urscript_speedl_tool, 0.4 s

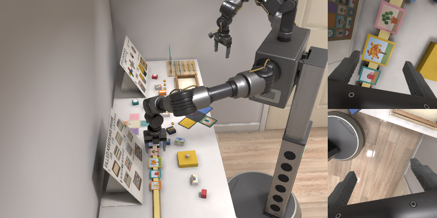R 336 1009 1905, 0 100 0, -54 0 84, 95. L -70 1224 1276, 0 100 1, 99 0 15, 77. Base. Camera 1321, -1 60 80, 100 2 0

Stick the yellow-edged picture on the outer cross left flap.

speedl(in_tool([0.000, 0.000, 0.000, 0.00, 0.00, 0.00]), a=5) # right
rq_move(34) # right
speedl(in_tool([-0.038, -0.020, 0.000, 0.00, 0.00, 0.21]), a=5) # left
rq_move(76) # left
set_base([0.000, 0.000, 0.000])
